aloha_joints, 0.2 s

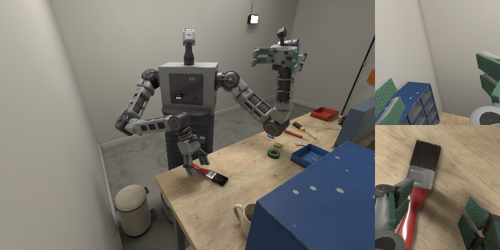R joints 53 12 -65 102 -129 84 11, 501 158 59, 20 41 -89, 90 -44 -1, 80. L joints 26 46 35 133 -106 78 12, 487 390 514, 93 -36 -7, -35 -93 10, 112. Torso joints 371. Camera 1085 275 591, -85 -24 -46, -25 97 -3
[0.450, 0.807, 0.606, 2.316, -1.855, 1.369, 0.215, 1.00, 0.928, 0.208, -1.129, 1.777, -2.258, 1.458, 0.195, 0.72, 0.371]

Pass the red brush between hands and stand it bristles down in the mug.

[0.449, 0.806, 0.607, 2.315, -1.855, 1.370, 0.214, 1.00, 0.941, 0.173, -1.141, 1.759, -2.268, 1.460, 0.205, 0.72, 0.371]
